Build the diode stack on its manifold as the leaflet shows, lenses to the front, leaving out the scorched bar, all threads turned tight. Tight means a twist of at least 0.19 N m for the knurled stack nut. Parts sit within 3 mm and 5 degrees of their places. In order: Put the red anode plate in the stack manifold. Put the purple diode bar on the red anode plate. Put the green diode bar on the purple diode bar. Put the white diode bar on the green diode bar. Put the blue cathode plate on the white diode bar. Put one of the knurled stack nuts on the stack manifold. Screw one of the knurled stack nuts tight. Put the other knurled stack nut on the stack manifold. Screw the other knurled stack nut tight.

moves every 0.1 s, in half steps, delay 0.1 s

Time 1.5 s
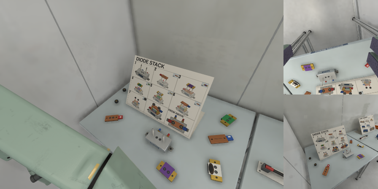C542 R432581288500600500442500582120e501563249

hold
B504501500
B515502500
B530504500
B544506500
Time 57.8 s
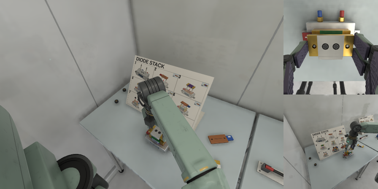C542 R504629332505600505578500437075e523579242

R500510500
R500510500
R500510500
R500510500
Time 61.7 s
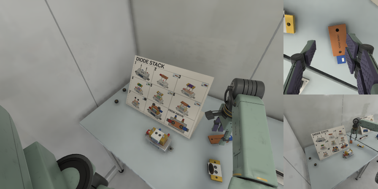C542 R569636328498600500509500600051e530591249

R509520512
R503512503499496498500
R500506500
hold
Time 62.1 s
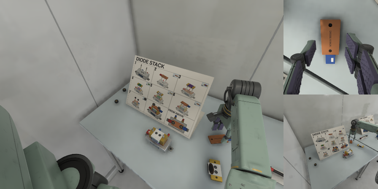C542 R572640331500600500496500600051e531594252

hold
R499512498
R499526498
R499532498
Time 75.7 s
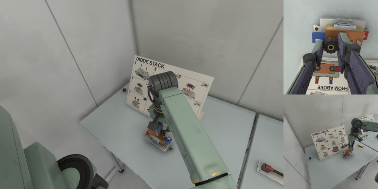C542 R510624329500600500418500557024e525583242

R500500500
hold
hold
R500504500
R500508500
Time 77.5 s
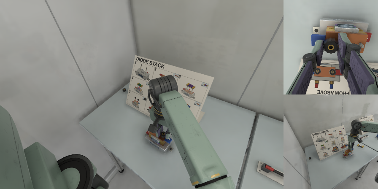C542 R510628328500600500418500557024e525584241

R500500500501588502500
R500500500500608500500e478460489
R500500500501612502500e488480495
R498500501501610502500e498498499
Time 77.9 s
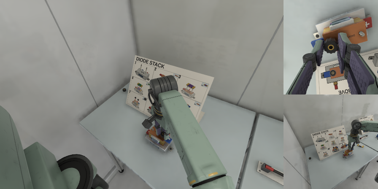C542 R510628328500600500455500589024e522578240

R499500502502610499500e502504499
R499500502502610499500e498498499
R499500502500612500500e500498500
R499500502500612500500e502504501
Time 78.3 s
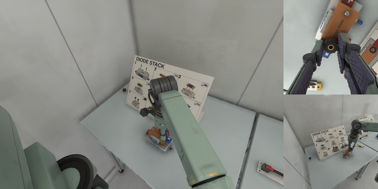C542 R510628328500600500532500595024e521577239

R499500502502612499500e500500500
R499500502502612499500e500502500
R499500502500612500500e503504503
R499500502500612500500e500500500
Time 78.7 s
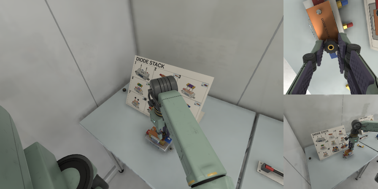C542 R510628328500600500590500544024e521577239

R501500504502612499500e500500500
R501500504502612499500e498496499
R501500504500612500500e500498500
R501500504500612500500e503504505
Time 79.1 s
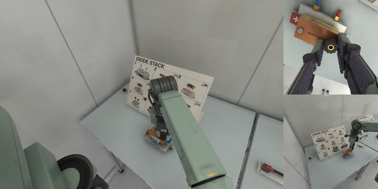C542 R510628328500600500594500467024e521577239

R501500504502612499500e500500500
R501500504502610499500e499498502
R501500504500612500500e505506503
R501500502500614500500e501502502
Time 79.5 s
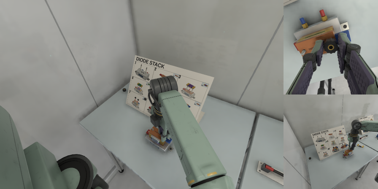C542 R510628328500600500544500410024e521577239

R501500502500610500500e498496501
R502500501500610500500e498498501
R502500501500610500500e496492501
R502500501500612500500e494488500
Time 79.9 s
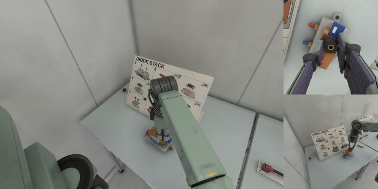C542 R510628328500600500466500406024e521577239

R501500502500606500510e494488500
R501500502500568500508
hold
hold
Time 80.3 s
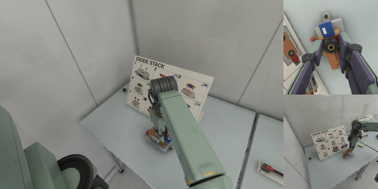C542 R510628329500600501414500449030e520575239

hold
hold
R500500500500454500500
R500500500500408500500
R500500500500386500500e536566517
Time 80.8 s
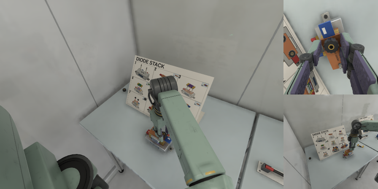C542 R510628328500600500419500441032e520576239

R500500500499386498500e529556517
R500500500499382498500e515528510
R500500500499382498500e499496504
R500500500500386500500e498496501
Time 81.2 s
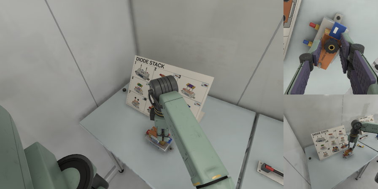C542 R510628329500600500489500401032e526587242

R500500500500382500500e500502500
R500500500500384500500e501502502
R500500500500384500500e500500500
R500500500500384500500e500498500
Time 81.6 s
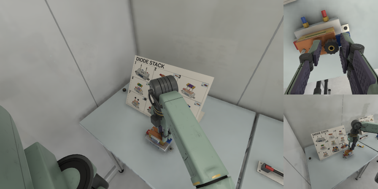C542 R510628329500600500565500424032e526586242

R500500500500382500500e499498498
R499500498500382500500e502506501
R499500498500382500500e500502500
R500500500500386500500e497494497
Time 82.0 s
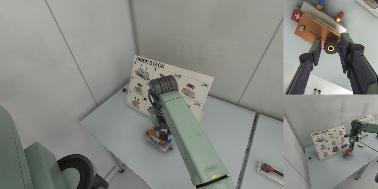C542 R510628328500600500600500498032e526587242

R500500500500386500500e500500500
R500500500500384500500e500500500
R500500500500382500500e497494497
R500500500500382500500e500500500
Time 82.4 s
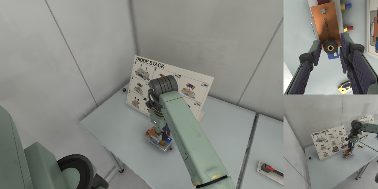C542 R510628328500600500570500572032e526586242

R500498500500384500500e500500500
R502500499500384500500e502506501
R502500499500384500500e502502499
R500500500500382500500e498494499
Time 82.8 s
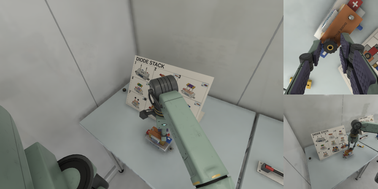C542 R510628328500600500495500600032e526586242

R500500500500382500500e500498500
R500500500500382500500e501504498
R501500502500392500485
R500500500500426500500e510522508
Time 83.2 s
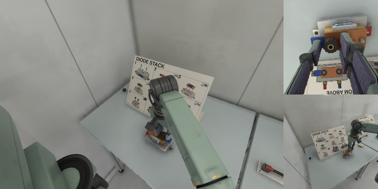C542 R510628328500600500422500563032e526587242

R500500500500468500500
R500500500500492500500
hold
hold
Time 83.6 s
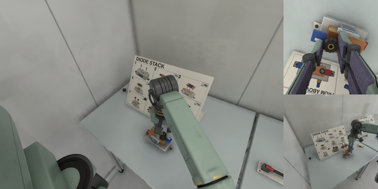C542 R510628328500600500406500533024e527590243

R500500500500500500492
hold
hold
R500500500500546500500
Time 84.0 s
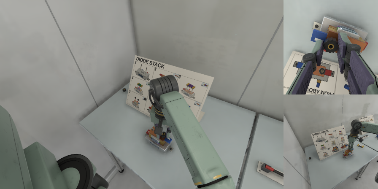C542 R510628328500600500406500533024e527590243

R500500500500592500500
R500500500500612500500e468438482
R498500501500616500500
R498500501500616500500e481468493
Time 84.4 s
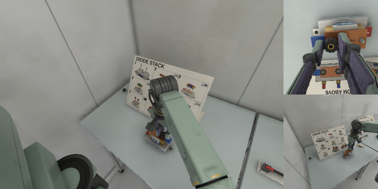C542 R510628328500600500435500576024e524582240

R498500501500616500500e498494499
R498500501500614500500e502502501
R498500501500614500500e500498500
R499500502500618500500e500498500
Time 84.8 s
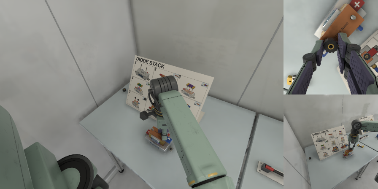C542 R510628328500600500511500599024e521578239

R499500502500616500500e501498502
R499500502500616500500e501500502
R499500504500618500500e505506503
R499500504500618500500e501498502
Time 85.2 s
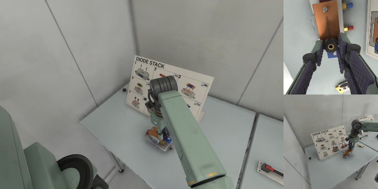C542 R510628328500600500581500559024e521577239

R499500504502618499500e500498500
R499500504502614499500e504506501
R501500504502614499500e507512502
R501500504502614499500e500500500
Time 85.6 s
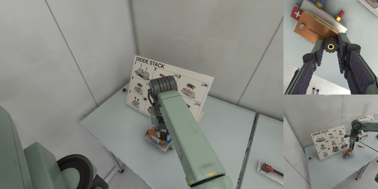C542 R510628328500600499598500479024e521577239

R502500506502616499500e500500500
R501500504502616499500e502506501
R503500503502614499500e498498501
R503500503502614499500e498498501
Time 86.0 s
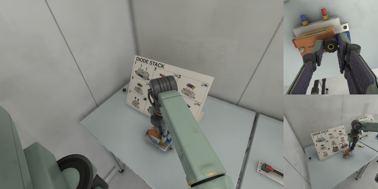C542 R509628328500600500551500414024e521578239

R503500503502616499500e502506501
R503500503500618500500e502504501
R502500501500616500500e501502502
R502500501500616500500e489480497
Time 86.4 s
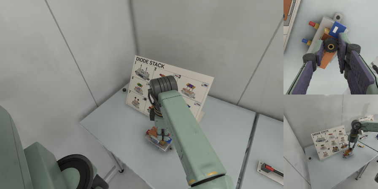C542 R509628328499600500471500404024e521577239

R502500501500608500510e484472496
R502500501499572498508e489480497
hold
R500500500500504500500
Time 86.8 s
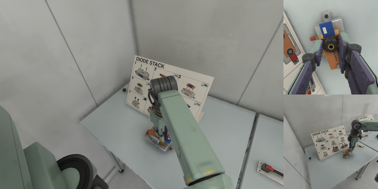C542 R510628329500600500416500446028e519574239

hold
R500500500500500500500
hold
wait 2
R500500500500454500500
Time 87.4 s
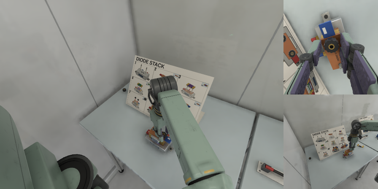C542 R510628329500600500415500448032e519574239

R500500500500408500500
R500500500500384500500e537568515
R500500500500384500500
R500502500500384500500e517534510
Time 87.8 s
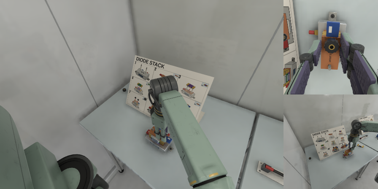C542 R510628329500600500452500412032e523582240

R500502500500384500500e501500502
R500500500499384498500e501498502
R500500500499382498500e500498500
R500500500500384500500e498494499
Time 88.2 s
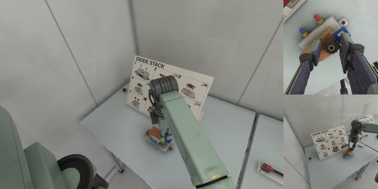C542 R510628328500600500532500405032e526586242

R499500498500384500500e499500498
R500500500500384500500e499500498
R500500500500384500500e502506501
R500500500500384500500e501502502
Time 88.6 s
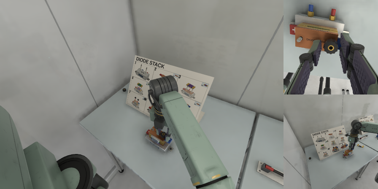C542 R510628328500600500592500461032e526586242

R500500500500382500500e497494497
R499500498500384500500e499500498
R500498500500384500500e502504499
R500500500500382500500e501502504
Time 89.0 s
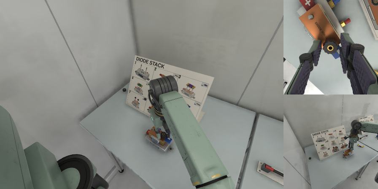C542 R510628328500600500591500541032e525586241

R500500500500386500500e500500500
R500500500500386500500e499498498
R500500500500384500500e499498496
R500500500500382500500e499498498
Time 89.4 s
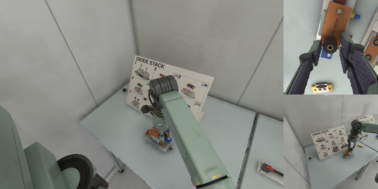C542 R510628328500600500532500595032e526586242

R500500500500382500500e498496501
R500500500500386500500e499498496
R500500500500384500500e502506501
R500500500500382500500e502504499
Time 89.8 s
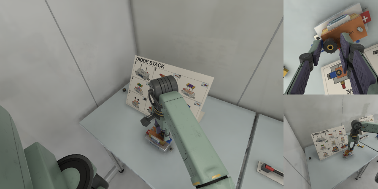C542 R510628328500600500451500587032e525586241

R502500501500390500485e505510505
R502500499500424500500
R500500500500466500500
hold
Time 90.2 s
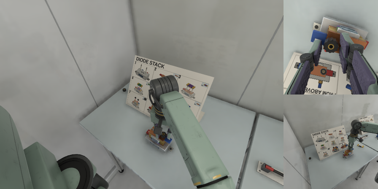C542 R510628328500600500406500533028e527588242

hold
hold
R500500500500500500492
hold
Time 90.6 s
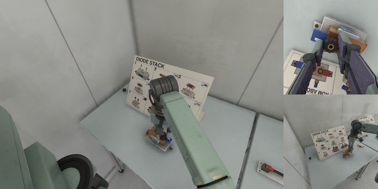C542 R510628328500600500404500529024e527589242

hold
R500500500500544500500
R500500500500586500500
R500500500500610500500e471440483
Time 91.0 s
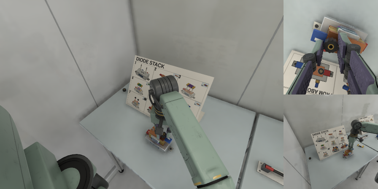C542 R510628328500600500408500538024e526588242

R500500500500610500500
R500500500500610500500e484470494
R498500501500608500500e498498501
R498500501500610500500e498496501
